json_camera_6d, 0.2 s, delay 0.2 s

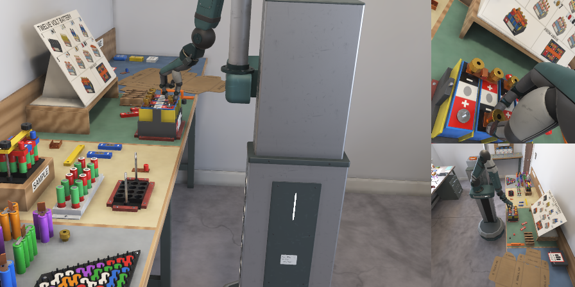R -151 -162 1666, -3 92 38, -88 -21 43, 7, tips 14 31 125, 17 61 126, 6 44 72. Base. Camera 1431, 4 -93 -37
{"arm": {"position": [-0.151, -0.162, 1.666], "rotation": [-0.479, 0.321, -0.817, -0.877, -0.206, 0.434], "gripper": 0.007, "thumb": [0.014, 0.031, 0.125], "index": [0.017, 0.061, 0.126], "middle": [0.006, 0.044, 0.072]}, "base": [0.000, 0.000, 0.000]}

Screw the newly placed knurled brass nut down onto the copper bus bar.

{"arm": {"position": [-0.150, -0.162, 1.666], "rotation": [-0.480, 0.321, -0.816, -0.877, -0.205, 0.435], "gripper": 0.013, "thumb": [0.016, 0.026, 0.125], "index": [0.015, 0.066, 0.126], "middle": [0.006, 0.044, 0.071]}, "base": [0.000, 0.000, 0.000]}
